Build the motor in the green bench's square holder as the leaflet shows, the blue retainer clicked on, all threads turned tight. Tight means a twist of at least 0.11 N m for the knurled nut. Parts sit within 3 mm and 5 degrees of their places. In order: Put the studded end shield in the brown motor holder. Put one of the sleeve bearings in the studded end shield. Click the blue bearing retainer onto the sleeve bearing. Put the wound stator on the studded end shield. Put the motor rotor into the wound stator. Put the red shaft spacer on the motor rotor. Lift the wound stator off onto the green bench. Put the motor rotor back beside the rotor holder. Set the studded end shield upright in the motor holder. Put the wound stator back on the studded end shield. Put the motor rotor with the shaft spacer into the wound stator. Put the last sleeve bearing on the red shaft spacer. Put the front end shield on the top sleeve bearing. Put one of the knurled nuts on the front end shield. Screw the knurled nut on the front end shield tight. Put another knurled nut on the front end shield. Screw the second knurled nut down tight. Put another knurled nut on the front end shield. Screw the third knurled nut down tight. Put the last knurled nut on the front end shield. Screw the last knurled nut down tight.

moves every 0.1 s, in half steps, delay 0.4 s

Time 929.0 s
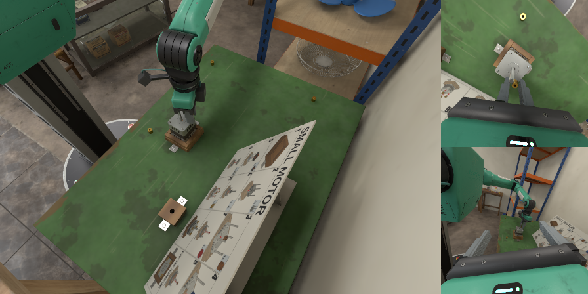C560 R387569289564508576571458444110e277611280 L481629351502600499489501599020e505553439

L501498502500376500500e500508500
L499500503500376500500
L499498503498374501500
L499500503498374501500e500506500
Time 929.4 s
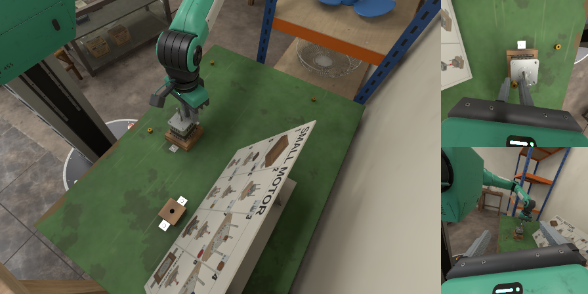C560 R387569289564508576571458444110e277611280 L481629351501600499410502543020e505556440

L501498502498376501500
L499498503501376502500
L499498503501376502500
L499500503500374500500
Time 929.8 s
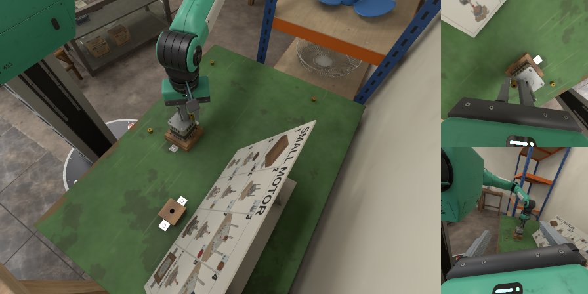C560 R387569289564508576571458444110e277611280 L481629351501600499406501467020e505557440

L499500503500374500500
L499498503498376501500e498510501
L501498502498392501480
L499498503500474500500
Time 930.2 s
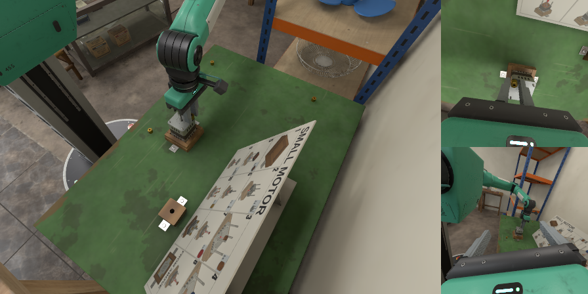C560 R387569289564508576571458444110e277612280 L481629351501600499467500406020e505560441

L499500503500566500500
L499500503500616500500e501488496
L499500503499624498500
L498500501499624498500
